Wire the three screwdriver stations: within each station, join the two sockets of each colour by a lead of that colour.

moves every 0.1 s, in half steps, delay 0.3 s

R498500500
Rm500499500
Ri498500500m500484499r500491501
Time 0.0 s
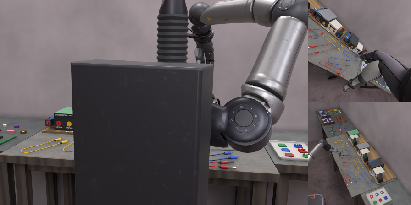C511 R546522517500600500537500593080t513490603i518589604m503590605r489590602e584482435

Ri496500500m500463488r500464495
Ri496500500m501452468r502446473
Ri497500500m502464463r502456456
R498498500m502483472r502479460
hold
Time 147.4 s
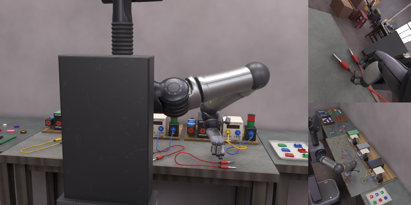C511 R568608540500600500515500401011t514522591i514557592m505537562r492534556e587524507

R502520504
R498510501
hold
hold
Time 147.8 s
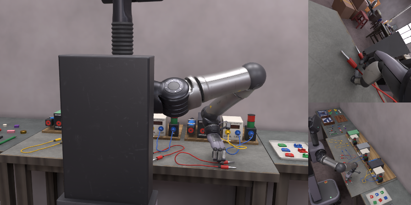C511 R569614542500600500517500401011t514522591i514557592m505537562r492534556e586525512

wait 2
Rt501505500i501495500
hold
Rt500504500
Rt500502500i500495500
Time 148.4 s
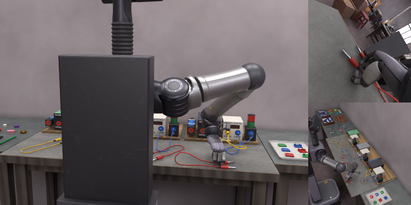C511 R569615542500600500517500401011t514522591i514557591m505537562r492534556e586525513

Ri500495500
Rt500501500i500495500
Rt500502500i501495500
Rt500503500i501495500
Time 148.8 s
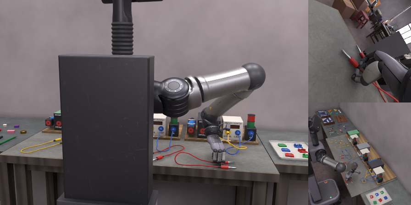C511 R569615542500600500517500401003t515527591i515550592m505537562r492534556e586525513

Rt500504500i501495500
Rt500500499i500499499
Rt501506497i501494497m500500499r500500499
Rt501511494i502490493m500500497r500500497
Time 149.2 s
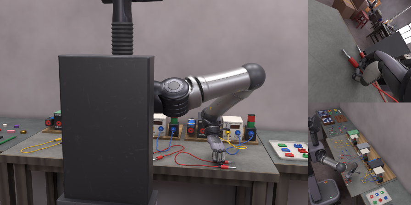C511 R569615542500600500517500401000t515529591i516545592m505537562r492534556e586525513

Rt501514493i502488492
Rm500500497
Rt502512494m500500497r500500498
Rr500500498
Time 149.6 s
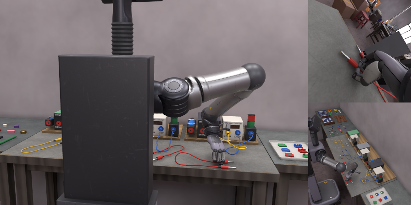C511 R569615542500600500517500401000t515530590i516544591m505537560r492534554e586525513

Rm500500497r500500498
hold
Rm500500498r500500498
Rm500500498
hold
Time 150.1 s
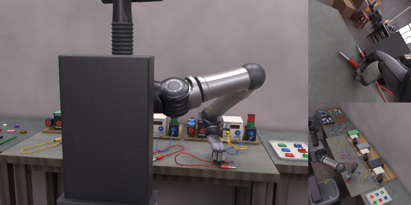C511 R569615542500600500517500401000t514531590i516544591m506537556r492534551e586525513

Rm500501498r500501498
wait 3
Rr500501499
hold
hold
R498482501
R497464504500498500500
R494432510499486498500
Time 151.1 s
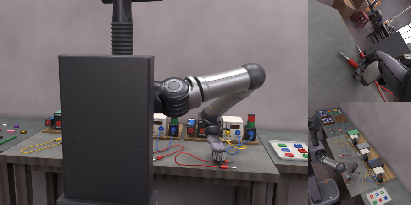C511 R569615542500600500517500401000t514531590i516544591m506538553r492536547e586525513

R486408522501472497500
R470394548501454497500
R454398578501438497500
R438424606499426498500
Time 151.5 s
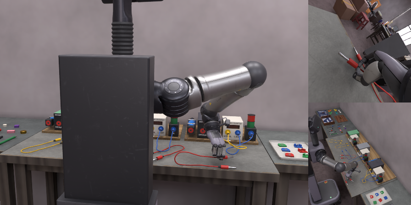C511 R569609543500600500520500402000t514531590i516544591m506538553r492536547e586524511

R427456625501420497500
R423488633502416499500
R426510636502416499500
R435528641502418499500
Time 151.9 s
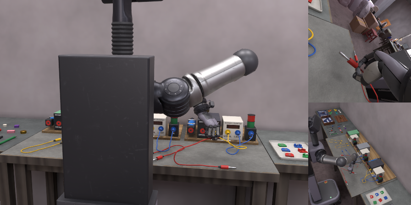C511 R562593556502600501553500415000t514531590i516544591m506538553r492536547e581514518

R446542640502424499500
R464550627503438501500
R479550604503456501500
R493540572504474500500
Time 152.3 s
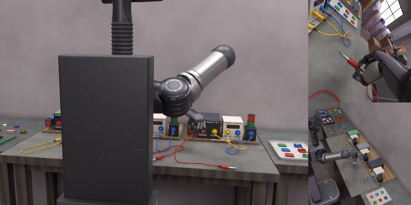C511 R550595578502600502586499448000t514531590i516544591m506538553r492536547e566511536

R499530547504486500500
R502518526
hold
R500502504
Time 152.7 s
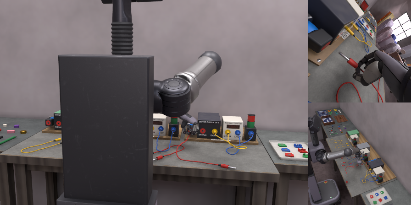C511 R547603595501600503596500471000t514531590i516544591m506538553r492536547e557517547

hold
hold
hold
R500498504
R501498511501502497500
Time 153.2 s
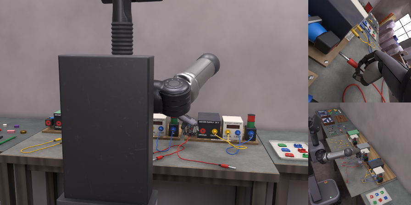C511 R547605598501600504596500473000t514531590i516544591m506538553r492536547e555519549

R501498515
R502498517
R503498519
R503498519
R500498513
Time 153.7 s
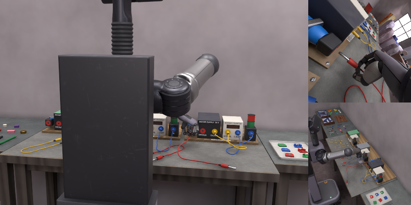C511 R547605599501600504596500472000t514531590i516544591m506538553r492536547e554520549

R499498507
hold
hold
hold
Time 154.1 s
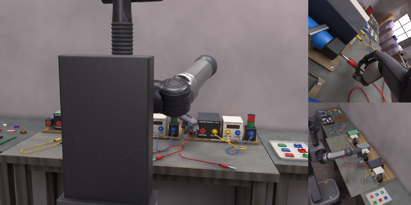C511 R548605602502600504596499472000t514531590i516544591m506538553r492536547e553521550

R501498511t502515491i502486490
R502498521i503486490
R501498530
R499496534
R498496532
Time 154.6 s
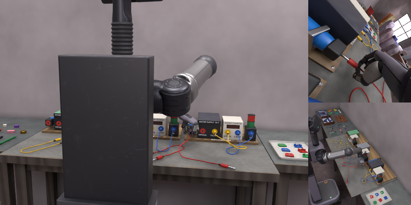C511 R548605603502600504596499472000t514531590i516544591m506538553r492536547e553521551

R496496529
R496496529
R497496526
R495496522i504484489
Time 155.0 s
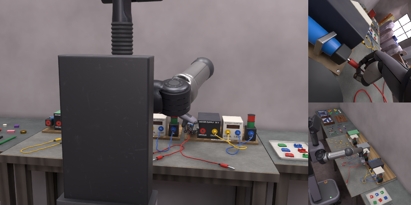C511 R548605607502600504596499472000t512532589i516544592m506538553r492536547e550523553

hold
hold
R497496512
R499498507
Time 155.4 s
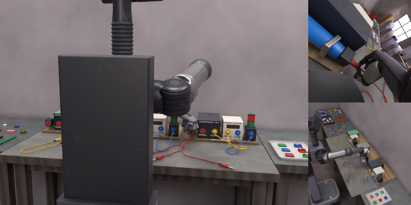C511 R549605609502600503596499471000t512533589i516545593m506538553r492536547e548525554

R501498502
R501498497
R502498495
hold
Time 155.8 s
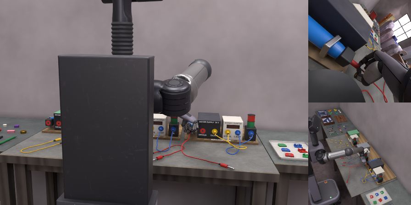C511 R548605609502600504596499471000t512533589i515545593m506538553r492536547e548525554

hold
hold
R499496498i504484487
R500492496t503509495i502490491m500500502r500500502
